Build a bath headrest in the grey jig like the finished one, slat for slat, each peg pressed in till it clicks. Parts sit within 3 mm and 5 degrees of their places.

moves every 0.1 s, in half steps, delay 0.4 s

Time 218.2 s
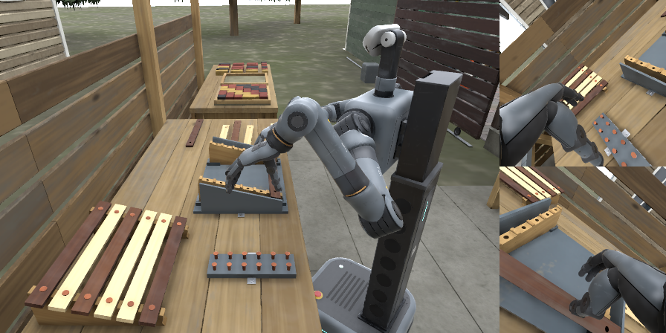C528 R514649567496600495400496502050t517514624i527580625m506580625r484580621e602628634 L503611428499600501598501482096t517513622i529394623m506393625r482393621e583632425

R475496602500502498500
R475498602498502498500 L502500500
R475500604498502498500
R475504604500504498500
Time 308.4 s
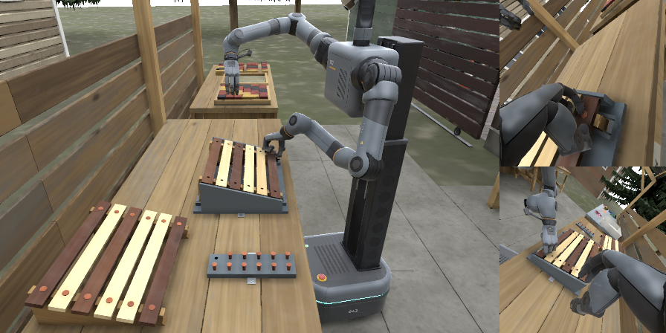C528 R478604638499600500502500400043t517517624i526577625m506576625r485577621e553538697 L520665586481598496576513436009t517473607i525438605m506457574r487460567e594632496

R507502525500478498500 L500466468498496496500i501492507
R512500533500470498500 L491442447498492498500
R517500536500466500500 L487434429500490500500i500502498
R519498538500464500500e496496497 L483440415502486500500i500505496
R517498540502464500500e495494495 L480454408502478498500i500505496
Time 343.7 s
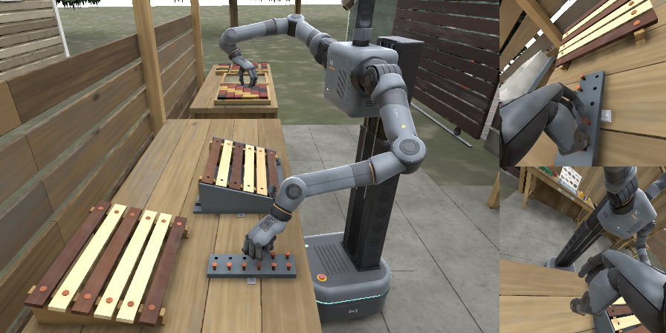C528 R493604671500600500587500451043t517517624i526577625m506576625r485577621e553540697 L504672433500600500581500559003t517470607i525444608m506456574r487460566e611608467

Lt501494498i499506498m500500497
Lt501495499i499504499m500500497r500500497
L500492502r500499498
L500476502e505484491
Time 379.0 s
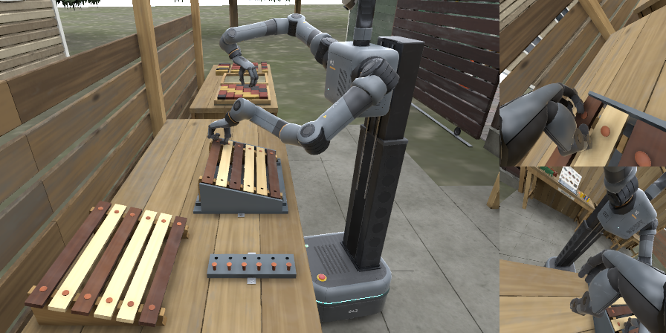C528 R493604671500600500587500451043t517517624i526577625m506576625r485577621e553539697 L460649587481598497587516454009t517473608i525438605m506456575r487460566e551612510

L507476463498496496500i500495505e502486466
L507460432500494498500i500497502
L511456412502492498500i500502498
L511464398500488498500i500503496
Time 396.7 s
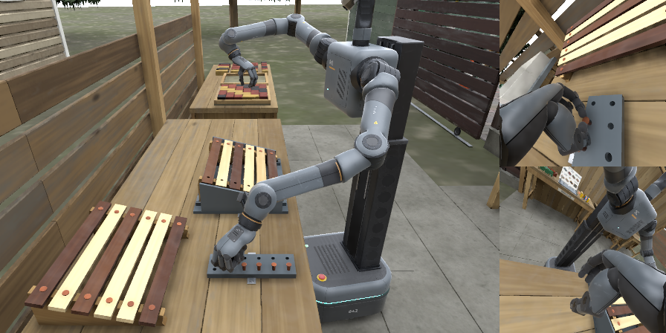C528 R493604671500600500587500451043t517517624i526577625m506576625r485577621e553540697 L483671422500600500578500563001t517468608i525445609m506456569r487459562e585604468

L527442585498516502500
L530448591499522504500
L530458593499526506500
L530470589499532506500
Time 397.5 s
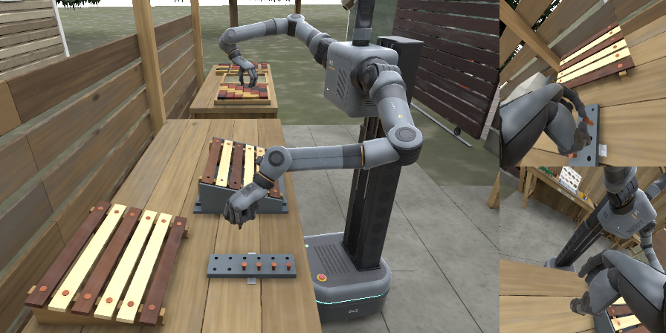C528 R493604671500600500587500451043t517517624i526577625m506576625r485577621e553539697 L491649450494600497590507544001t517468608i525445609m506456568r487459560e608596461

L522502564497536508500
L522500564497536506500
L523500568497536506500t501495498i500504498
L526498579497534506500i500504499
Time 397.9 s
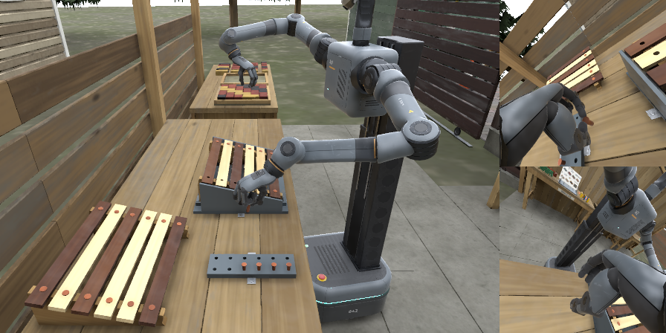C528 R493604671500600500587500451043t517517624i526577625m506576625r485577621e553539697 L496648465487599496597513518001t517468608i525445609m506456568r487459560e616591460

L530496591497532506500m500500499
L533494599499528506500r500500499
L533494599499522504500
L525500587499516504500
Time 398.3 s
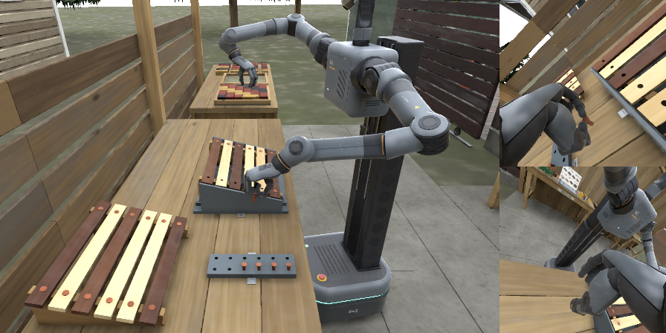C528 R493604671500600500587500451043t517517624i526577625m506576625r485577621e553539697 L501647480481598497598519491001t517468608i525445609m506456568r487459560e621587459

L517510568500512502500
L507524541
L496528517500502500500i500504498
L494520503
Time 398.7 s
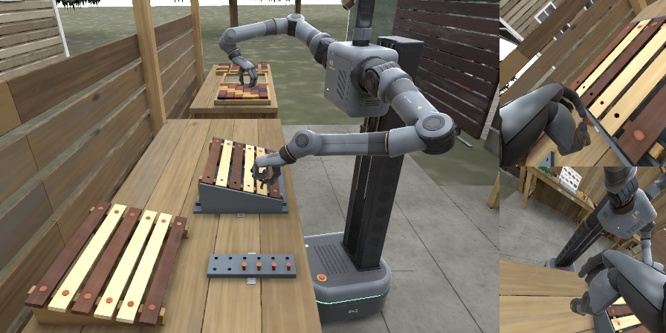C528 R493604671500600500587500451043t517517624i526577625m506576625r485577621e553539697 L508646501476597499593522472001t517468608i525445609m506456567r487459560e624591461

hold
hold
hold
hold
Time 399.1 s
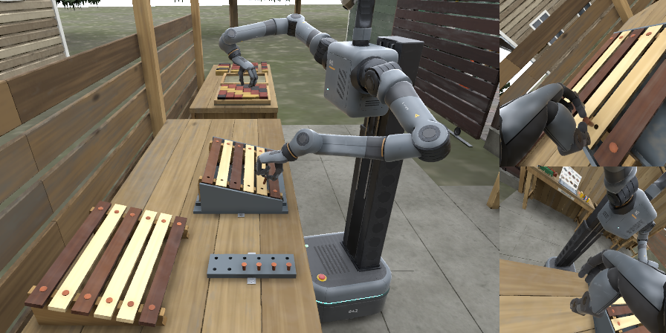C528 R493604671500600500587500451043t517517624i526577625m506576625r485577621e553539697 L509651508476597500592523469001t517468608i525445609m506456567r487459559e623597463

L500508500504502499500
L498516500506502497500
L494516499
L490514497
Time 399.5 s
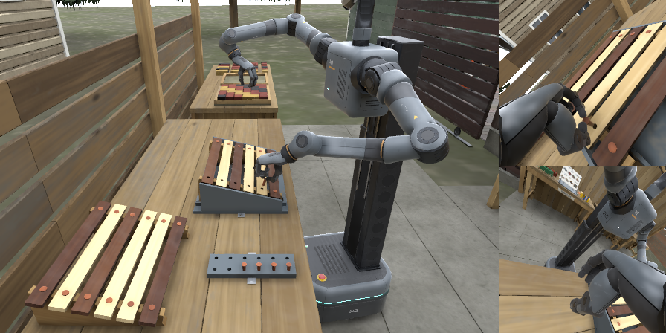C528 R493604671500600500587500451043t517517624i526577625m506576625r485577621e553539697 L509651508476597500592523469001t517468608i525445609m506456567r487459559e623597463

L492516499498500500500
L496518501496500502500
L496522499
L496524499498498502500
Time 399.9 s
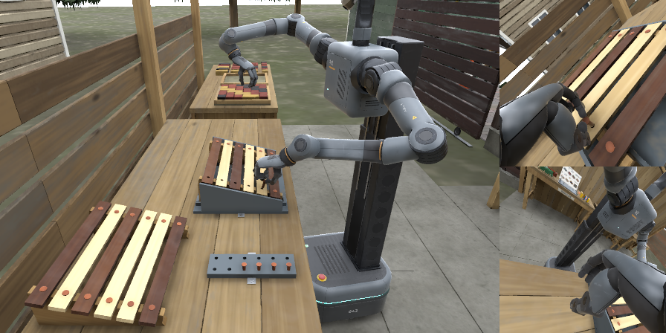C528 R493604671500600500587500451043t517517624i526577625m506576625r485577621e553539697 L507655508477597502592522468001t517468608i525445609m506456567r487459559e622598464

L496530499t501496499r500500501
L496530501
L498528500500500498500
hold
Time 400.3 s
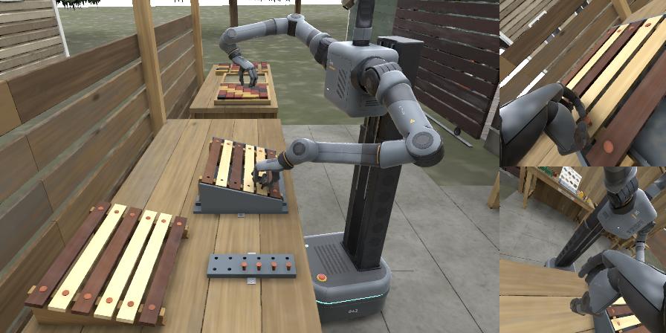C528 R493604671500600500587500451043t517517624i526577625m506576625r485577621e553539697 L506658508475597500592523468000t516467607i525446609m506456567r487459559e621602466

hold
hold
L504506501m500500501
L504502501t502499501i500500499m500500502r500500501
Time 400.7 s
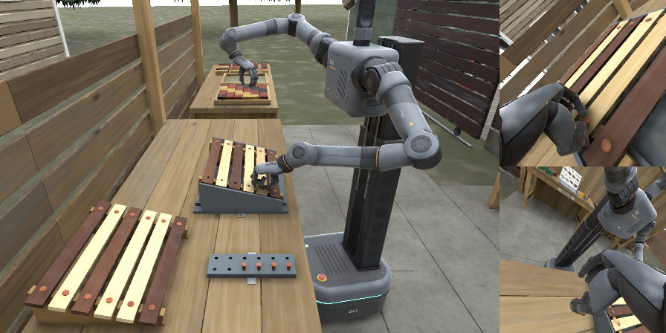C528 R493604671500600500587500451043t517517624i526577625m506576625r485577621e553539697 L505661508475597500592524468000t515467606i525446608m506456567r487459560e621604467

L504500501t502503501i500494500m500500505r500501504
Lt502506501i501490500m500500506r500501505
Lt502506502i501491501m500500505r500501505
Lt501505501m500500503
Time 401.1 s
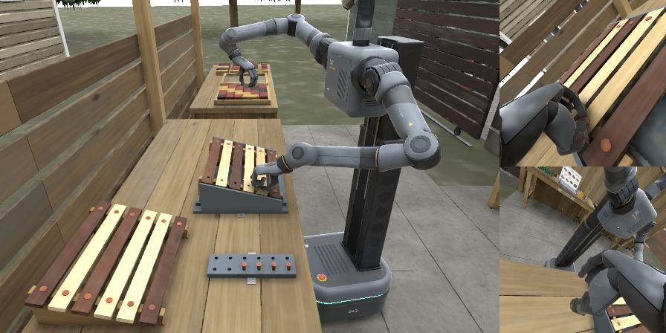C528 R493604671500600500587500451043t517517624i526577625m506576625r485577621e553539697 L506661508475597500592523468000t515466607i525445609m506456568r487459561e621604466

L506492497t500501500
L511486494500500498500
L517490492497500490500
L519500491494498485500
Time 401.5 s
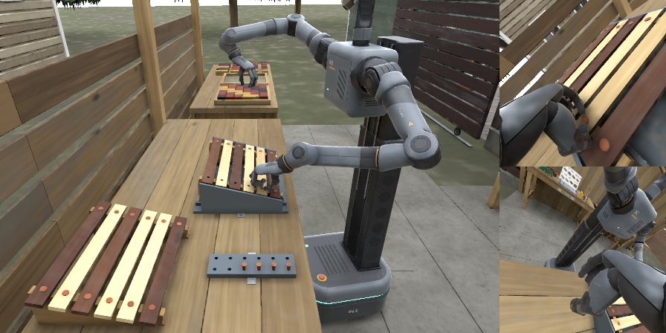C528 R493604671500600500587500451043t517517624i526577625m506576625r485577621e553539697 L506661508476597500592523468010t517473608i526436609m506456575r487460566e621604467

L511506493496498488500
L502506498
L498510500
L496514501
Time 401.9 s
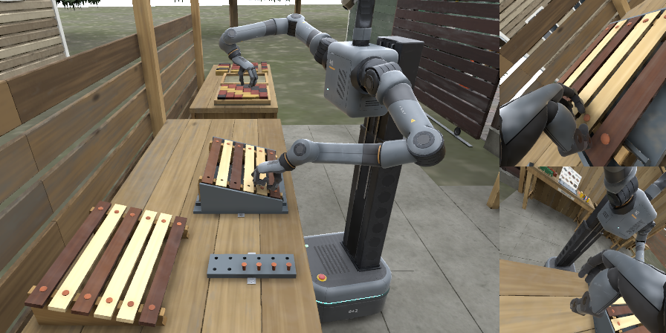C528 R493604671500600500587500451043t517517624i526577625m506576625r485577621e553539697 L510659507482598498593517469010t517472608i526435609m506456575r487460567e621599464

L496522499
L496530499i500498502
L498528498
L502524498i500496505
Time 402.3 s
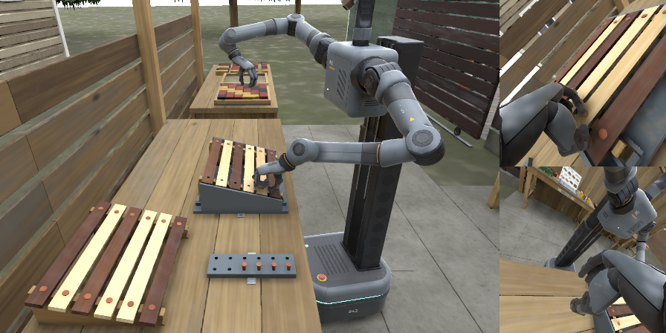C528 R493604671500600500587500451043t517517624i526577625m506576625r485577621e553539697 L509661506483598498594516469009t517472608i525437607m506456575r487460567e620599464

Li500494506
Li500493507
L504520498i500492508
L508508497i501491508
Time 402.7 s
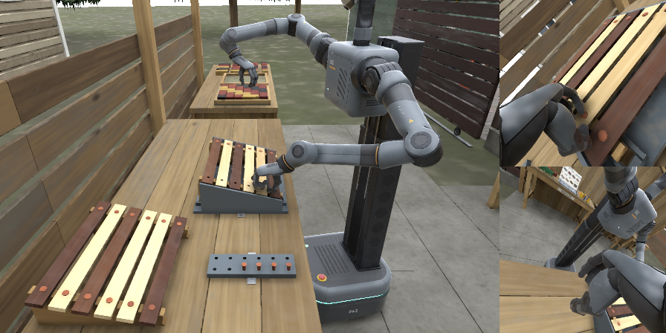C528 R493604671500600500587500451043t517517624i526577625m506576625r485577621e553539697 L508662507482598498593517469008t517472608i525439605m506456575r487460567e620601465

L510492497i501491508
L507480493i501492506
L502470486498498498500
L496474466500490498500i500501499
L491486443501482496500i500505496
L485494417503474496500
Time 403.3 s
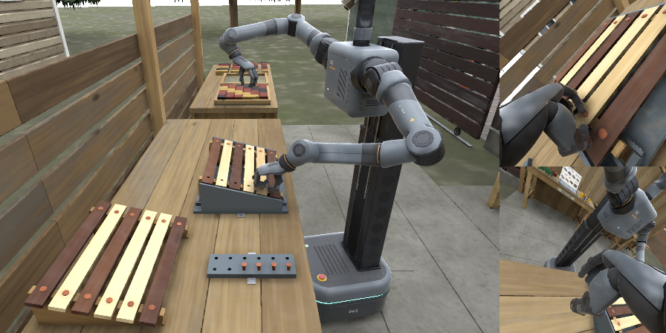C528 R493604671500600500587500451043t517517624i526577625m506576625r485577621e553539697 L510660506483599498594515469011t517472608i526432612m506456575r487460567e621598463

L479498400503468496500i500503497
L478500394503464496500e495490495
L478500394503464496500
L478498396503466496500
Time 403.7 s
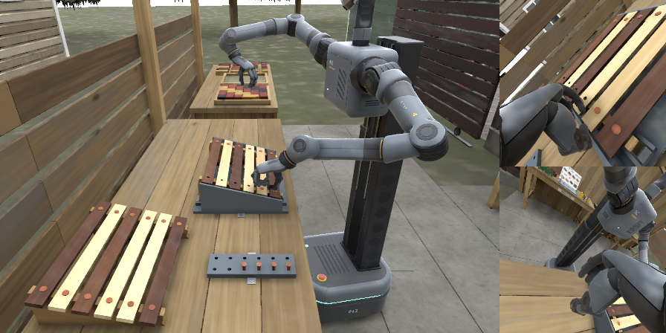C528 R493604671500600500587500451043t517517624i526577625m506576625r485577621e553539697 L508655497485599497597514478011t517472608i526433611m506456575r487460567e621593461

L480498396501464496500
L480500394501464496500
L478500396503464496500
L478500396503464494500
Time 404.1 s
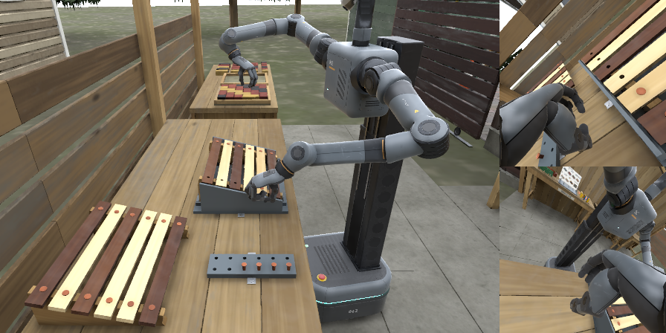C528 R493604671500600500587500451043t517517624i526577625m506576625r485577621e553540697 L504655474490599497599510504010t517472608i526435609m506456575r487460567e619591460

L478500396501464494500
L479500398501466496500
L481500398501466496500
L485504415501472496500
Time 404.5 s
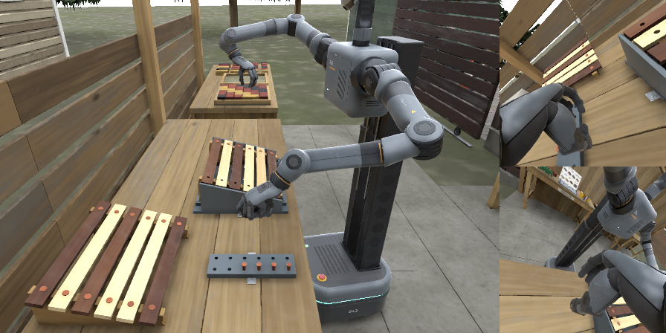C528 R493604671500600500587500451043t517517624i526577625m506576625r485577621e553540697 L499655450494600498595506532010t517472608i526435609m506456575r487460567e613593460

L488512439502482498500
L493526465500490500500
L496540484498496500500
L499544496
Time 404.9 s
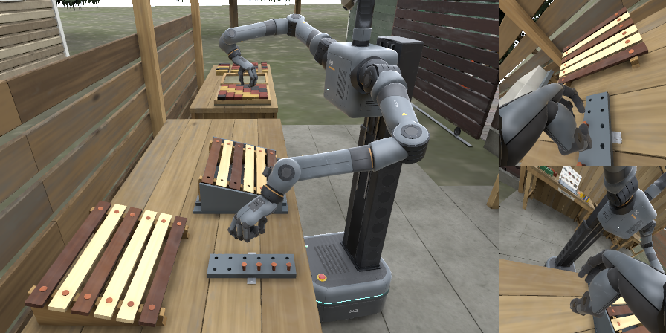C528 R493604671500600500587500451043t517517624i526577625m506576625r485577621e553540697 L495655428499600500584501555010t517472608i526435609m506456575r487460567e603596461

L500536500
L500522500
hold
hold
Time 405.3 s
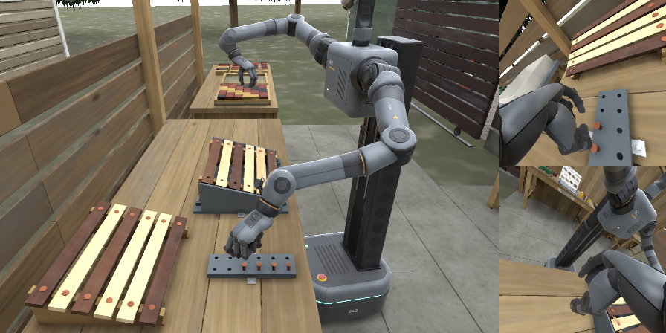C528 R493604671500600500587500451043t517517624i526577625m506576625r485577621e553540697 L494662422499600500580500560010t517472608i526435609m506456575r487460567e599600463

hold
hold
L498510502
L497522504
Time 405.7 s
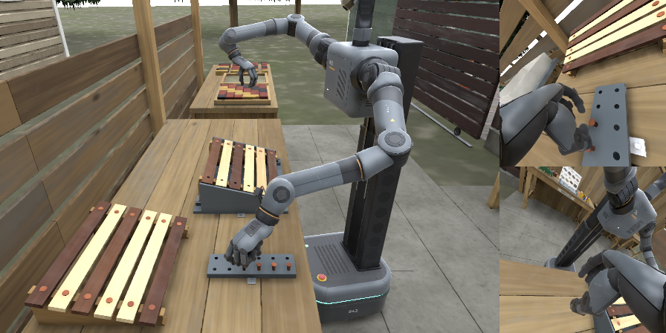C528 R493604671500600500587500451043t517517624i526577625m506576625r485577621e553540697 L494666422499600500580501560010t517472608i526435609m506456575r487460567e598601464

L497528504
L498526502e490504503
Le494500501
L500504500
hold
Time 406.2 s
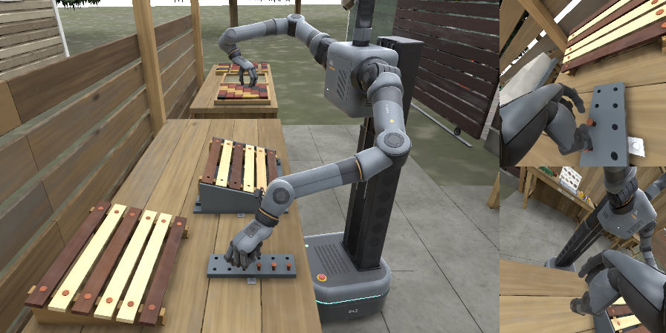C528 R493604671500600500587500451043t517517624i526577625m506576625r485577621e553540697 L493669422499600500580501560010t517472608i526435609m506456575r487460567e597603465

hold
Lt500499500i500503500
Lt500497500i500505500
L502500500t500497500
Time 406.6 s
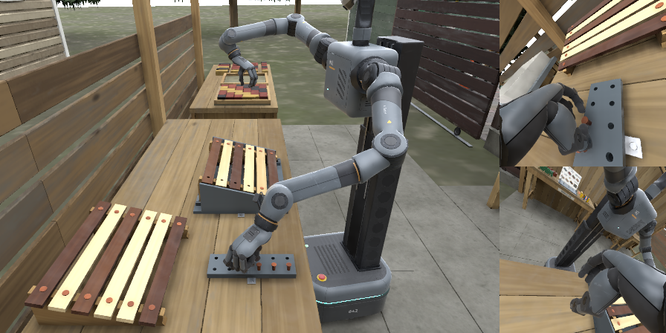C528 R493604671500600500587500451043t517517624i526577625m506576625r485577621e553539697 L493672422499600500580501560010t517472608i526435609m506456575r487460567e596603465

Lt500497500i500505500
Li500505500
Lt500498500i500505500
Lt500497500i500505500
Lt500500499i500501499
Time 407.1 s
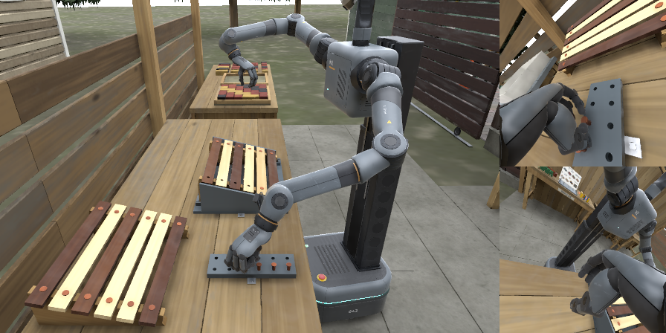C528 R493604671500600500587500451043t517517624i526577625m506576625r485577621e553539697 L493672422499600500580501560005t517469608i525439609m506456575r487460567e597603465

Lt501498498i500502498m500500498r500500499
Lt501497498i500502498m500500497r500500497
Lt501495498i500504498m500500497
Lt501494498i500505498m500500497r500500497
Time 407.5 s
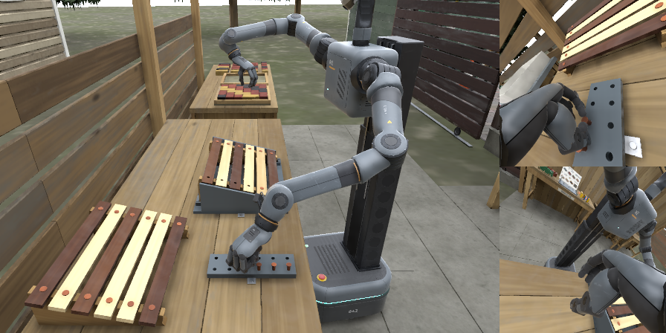C528 R493604671500600500587500451043t517517624i526577625m506576625r485577621e553539697 L493671422499600500580501560001t517468608i525444610m506456575r487460567e597603465

Lm500500497r500500497
Lt501493498i500506498m500500497r500500497
Lt501493497m500500497r500500497
L500498500
